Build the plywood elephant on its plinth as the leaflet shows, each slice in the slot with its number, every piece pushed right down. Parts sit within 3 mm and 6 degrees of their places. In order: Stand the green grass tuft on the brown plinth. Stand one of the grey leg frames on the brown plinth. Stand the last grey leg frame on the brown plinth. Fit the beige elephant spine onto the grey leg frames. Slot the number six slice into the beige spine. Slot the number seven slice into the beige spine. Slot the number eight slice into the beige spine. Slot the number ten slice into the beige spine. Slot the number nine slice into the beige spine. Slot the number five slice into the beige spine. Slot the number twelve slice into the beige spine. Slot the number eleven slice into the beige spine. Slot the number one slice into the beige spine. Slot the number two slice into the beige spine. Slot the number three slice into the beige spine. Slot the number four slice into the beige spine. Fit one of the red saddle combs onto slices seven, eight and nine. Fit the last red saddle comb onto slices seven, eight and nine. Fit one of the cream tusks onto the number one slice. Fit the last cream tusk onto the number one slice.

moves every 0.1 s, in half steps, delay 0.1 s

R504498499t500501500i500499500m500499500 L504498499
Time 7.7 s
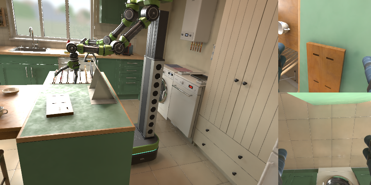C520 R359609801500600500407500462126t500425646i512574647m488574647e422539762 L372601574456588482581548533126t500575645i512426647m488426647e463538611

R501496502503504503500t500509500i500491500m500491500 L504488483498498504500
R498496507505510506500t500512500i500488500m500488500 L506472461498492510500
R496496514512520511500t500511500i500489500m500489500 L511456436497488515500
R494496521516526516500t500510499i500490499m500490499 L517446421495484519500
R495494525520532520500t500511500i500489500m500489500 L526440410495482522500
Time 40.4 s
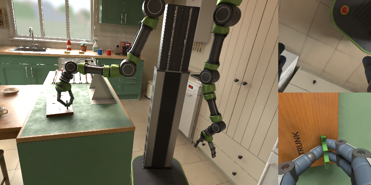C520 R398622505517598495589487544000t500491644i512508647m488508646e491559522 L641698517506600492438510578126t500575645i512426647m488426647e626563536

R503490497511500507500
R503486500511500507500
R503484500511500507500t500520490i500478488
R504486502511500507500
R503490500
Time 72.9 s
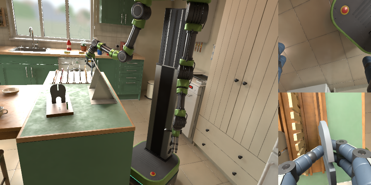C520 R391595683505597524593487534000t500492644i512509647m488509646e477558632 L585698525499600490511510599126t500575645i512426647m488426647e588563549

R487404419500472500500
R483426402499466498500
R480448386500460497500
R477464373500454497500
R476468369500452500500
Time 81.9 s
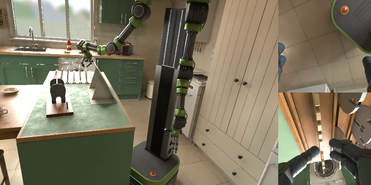C520 R373603698474591533408487462016t500483645i512516646m488515647e451544639 L585698525499600490511510599126t500575645i512426647m488426647e588563549

R503502500500500500500
hold
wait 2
R502500499
R503506497
R503520497
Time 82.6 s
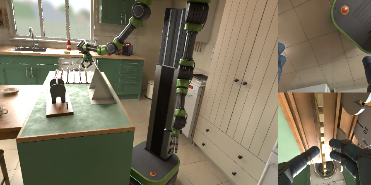C520 R373604698474591533408487462016t500483645i512516646m488515647e451544639 L585698525499600490511510599126t500575645i512426647m488426647e588563549

R504536499
R504552499
R503562500
R503558500
R503546500
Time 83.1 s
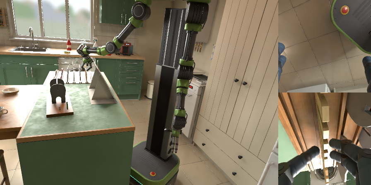C520 R374615698474591533408488462016t500483645i512516646m488515647e449542640 L585698525499600490511510599126t500575645i512426647m488426647e588563549

R503526500
hold
hold
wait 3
Rt500504500i500495500m500495500
hold
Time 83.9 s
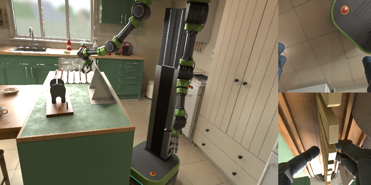C520 R373619698474591533408487462016t500483645i512516646m488515647e448541641 L585698525499600490511510599126t500575645i512426647m488426647e588563549

Rm500495500
Rt500504501i500495500m500495500
Rt500504500i500495500m500495500
Rt500504500i500495500m500495500
Rt500500499i500498500m500499500
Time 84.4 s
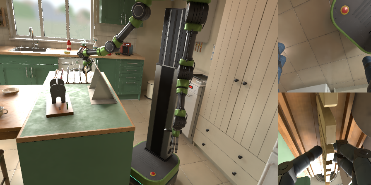C520 R373619698474591533408487462004t500488646i512509647m488509647e448541641 L585698525499600490511510599126t500575645i512426647m488426647e588563549

Rt500509496i500494497m500493497
Rt500519491i500487494m500486493
Rt500525486i500482490m500481490
R502496499m500481490
R502490499t500523487i500481490
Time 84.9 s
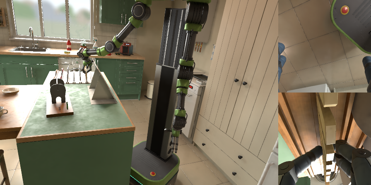C520 R374619698474591533408487462000t500491644i512508646m488508647e448541641 L585698525499600490511510599126t500575645i512426647m488426647e588563549

R502484499t500522488m500480490
R503476500
R503462500
R503440500501502502500
R502414499500504503500
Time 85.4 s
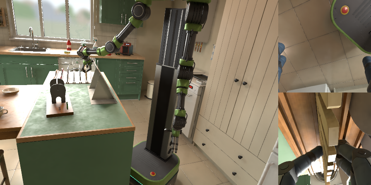C520 R373615698474591533408487462000t500491644i512508646m488508647e450543640 L585698525499600490511510599126t500575645i512426647m488426647e588563549

R500388497501504504500
R498380494501508507500
R491388489502516514500
R487414485502522522500
R485444482502528524500
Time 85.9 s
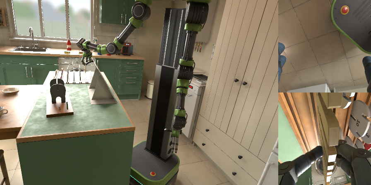C520 R372593697471589536407482468000t500491644i512508646m488508647e452545638 L585698525499600490511510599126t500575645i512426647m488426647e588563549

R483468480503530526500
R482482479502532527500
R481488477502534530500
R479490475502536530500
R479490475502538530500
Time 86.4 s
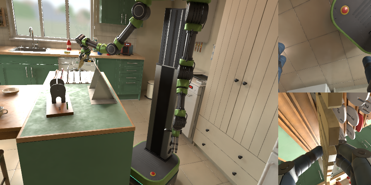C520 R368587693463581545407464489000t500491644i512508646m488508647e452546636 L585698525499600490511510599126t500575645i512426647m488426647e588563549

R478490477500538528500
R479490475498538528500
R478490477498538528500
R479490475498538528500
R478488474496538527500
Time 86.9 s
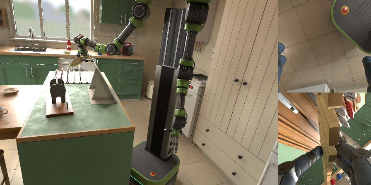C520 R362585688461573556417446515000t500491644i512508646m488508647e451545633 L585698525499600490511510599126t500575645i512426647m488426647e588563549

R480488473495538525500
R481488474495540525500
R481490474495540525500
R478490474494540524500
R478488474492540522500
